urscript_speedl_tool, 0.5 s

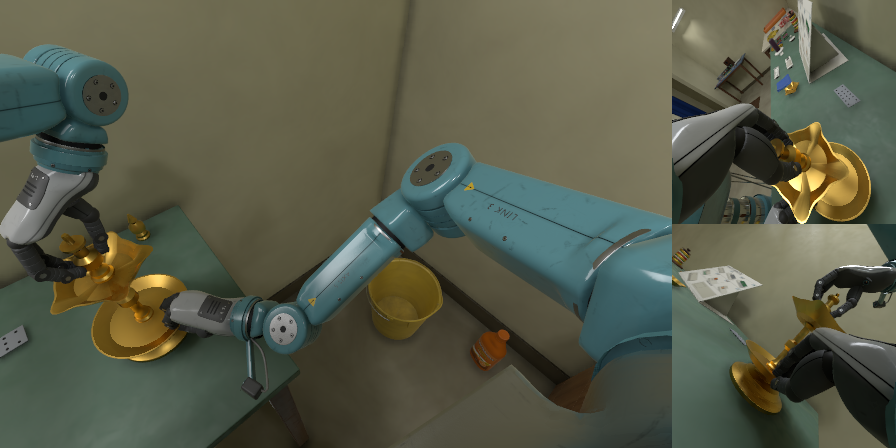R -265 511 228, -65 74 17, -72 -67 19, 0, tips 15 37 123, 21 50 125, 6 50 124. L -338 350 247, 0 100 0, 52 0 85, 22, tips 15 -25 124, 21 -62 125, 4 -61 125. Base. Head -28 49. Camera 572, 0 75 66, 100 0 0

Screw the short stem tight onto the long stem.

speedl(in_tool([0.000, 0.000, 0.000, 0.00, 0.00, 0.00]), a=5) # right
rq_move(255) # right
set_thumb([0.000, 0.000, 0.000]) # right
set_index([0.000, 0.000, 0.000]) # right
set_middle([0.001, 0.002, 0.001]) # right
speedl(in_tool([0.002, 0.004, 0.000, 0.00, 0.01, 1.98]), a=5) # left
rq_move(236) # left
set_thumb([0.002, -0.012, -0.007]) # left
set_index([-0.001, 0.010, -0.005]) # left
set_middle([-0.001, 0.003, -0.002]) # left
set_base([0.000, 0.000, 0.000])
set_head([0.00, 0.00])
